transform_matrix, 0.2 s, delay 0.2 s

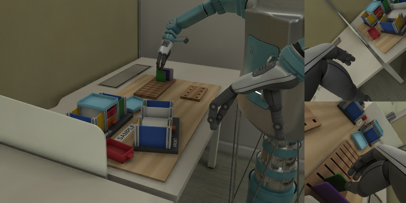R 355 -587 854, 18 -4 -98, 48 87 6, 12, tips 15 33 124, 24 61 125, 6 61 126. L 329 362 1021, 0 0 -100, -87 50 0, 96, tips 15 12 123, 21 -106 124, 4 -106 125. Base. Camera 561 808 1278, -11 -91 -40, -99 11 2
right matrix: -0.858 0.482 0.179 0.355 0.484 0.874 -0.036 -0.587 -0.174 0.056 -0.983 0.854; gripper: 0.012; thumb: 0.015 0.033 0.124; index: 0.024 0.061 0.125; middle: 0.006 0.061 0.126
left matrix: -0.501 -0.865 -0.005 0.329 -0.865 0.501 0.000 0.362 0.002 0.004 -1.000 1.021; gripper: 0.096; thumb: 0.015 0.012 0.123; index: 0.021 -0.106 0.124; middle: 0.004 -0.106 0.125
base: 0.000 0.000 0.000

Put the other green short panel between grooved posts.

right matrix: -0.856 0.482 0.185 0.355 0.484 0.874 -0.040 -0.587 -0.181 0.055 -0.982 0.831; gripper: 0.013; index: 0.024 0.060 0.125
left matrix: -0.501 -0.865 -0.005 0.329 -0.865 0.501 0.000 0.362 0.002 0.004 -1.000 1.022
